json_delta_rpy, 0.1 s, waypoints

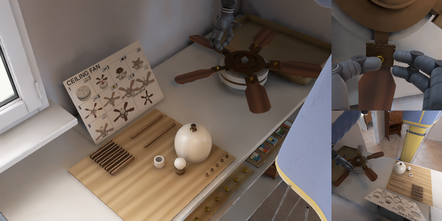R 1010 -368 933, -8 20 -98, -20 96 21, 19, tips 0 -21 157, 15 21 161, -15 20 160. Base. Camera -250 747 1996, 64 -39 -66, -55 -84 -3

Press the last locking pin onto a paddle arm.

{"arm": {"position": {"x": -3.3, "y": 4.8, "z": -5.5}, "rotation": {"roll": -0.2, "pitch": -0.3, "yaw": 0.1}, "grip": 0.14, "thumb": {"thumb_x": 0.0, "thumb_y": -2.9, "thumb_z": 5.2}, "index": {"index_x": 0.0, "index_y": -0.3, "index_z": -0.1}, "middle": {"middle_x": 0.0, "middle_y": 0.1, "middle_z": -0.1}}}
